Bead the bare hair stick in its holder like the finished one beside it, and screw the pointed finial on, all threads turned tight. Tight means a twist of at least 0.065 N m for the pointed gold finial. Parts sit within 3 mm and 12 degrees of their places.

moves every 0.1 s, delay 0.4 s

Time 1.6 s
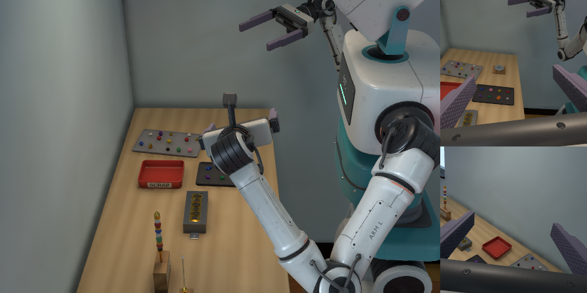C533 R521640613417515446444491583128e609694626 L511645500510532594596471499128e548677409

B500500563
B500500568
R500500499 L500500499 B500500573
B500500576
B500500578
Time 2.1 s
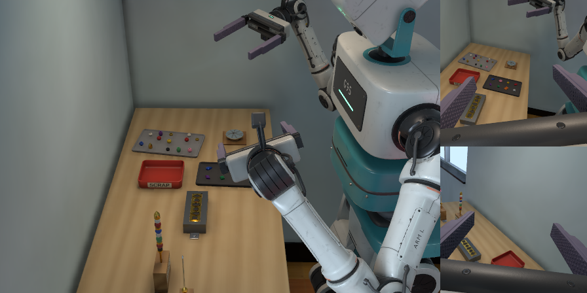C533 R504640594429516431430491570128e590694624 L516645482492532594594471518128e569677401

B500500578
B500500578
B500500578
B500500576
B500500572
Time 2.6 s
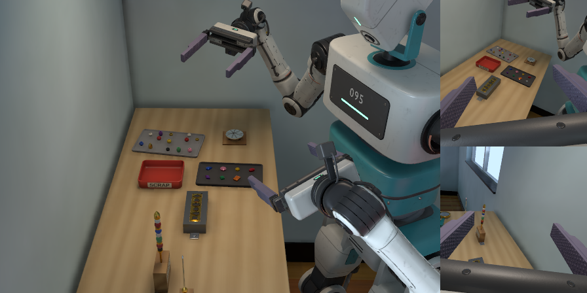C533 R486640561452516414412491547128e560694615 L531645457465532588585471545128e603677395

B500500568
B500500563
B500500557
B500500550
B500500542
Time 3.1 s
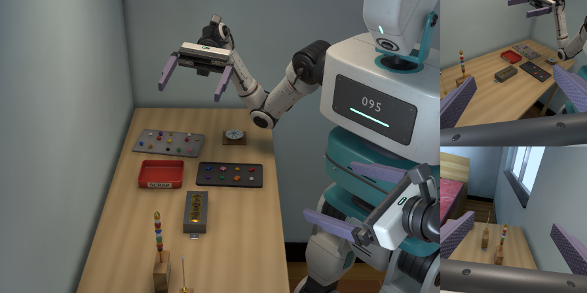C533 R479640524479516403402491519128e533694597 L551645437441532574568471567128e640677399

R500500501 L499500501 B500500534
B500500526
R499500501 B500500517
R499500501 B500500508
B506500502
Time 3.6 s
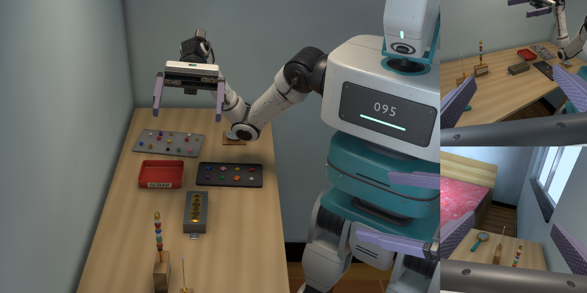C533 R480640498499516401400491500128e518694580 L568645428427532561554471579128e664677409

R500500501 B519500500
B535500500
B546500500
L498501498 B549500500
B544500500
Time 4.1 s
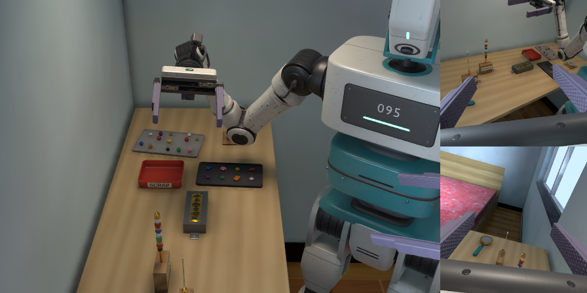C533 R480640492503515401401490495128e514694574 L571644426425532557550472582128e669677411

B533500500
B517500500
B504500496
B498500487
B498500474
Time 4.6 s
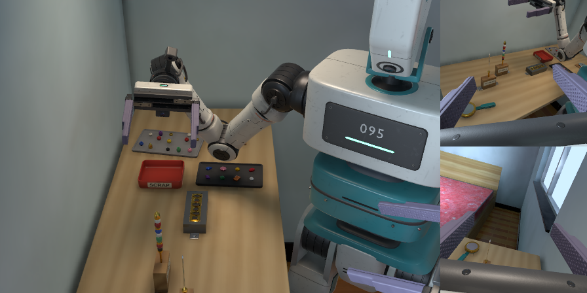C533 R466640471503516401401491495128e501694555 L557645405425532558550471582128e656677392

R499500500 B499500462
B500500451
R500500501 L499500501 B501500442
B501500434
B500500430
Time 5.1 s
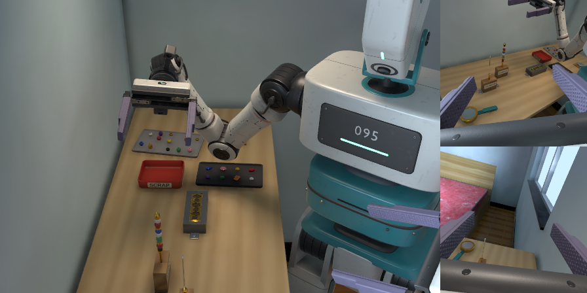C533 R464640477497516401400491501128e501694555 L551645405428532562555471579128e650677386

R500500501 B500500427
B500500427
B500500430
B500500435
B500500441
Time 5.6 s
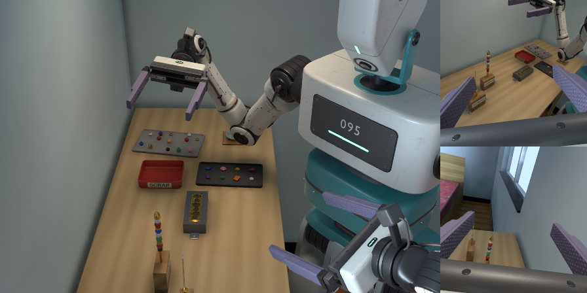C533 R464640509474516405404491525128e518694574 L530645418445532577572471563128e623677375

B500500450
B500500460
R500500499 B500500472
L501500499 B500500485
R499500498
